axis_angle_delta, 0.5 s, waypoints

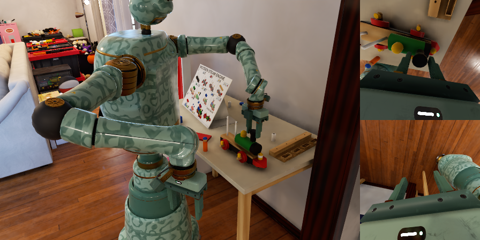R 320 -467 181, 0 0 -100, -96 26 0, 68. L 468 68 146, 0 0 -100, 71 -70 0, 44. Base. Camera 500 -999 711, -29 86 -43, 96 29 -6

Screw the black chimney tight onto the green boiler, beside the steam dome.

right position: 0.0 0.0 0.0; rotation: -0.34 -0.05 -0.94 0.8
left position: 0.0 0.0 -0.1; rotation: -0.18 0.20 0.96 0.3; gripper: 2.4
base: 0.0 0.0 0.0
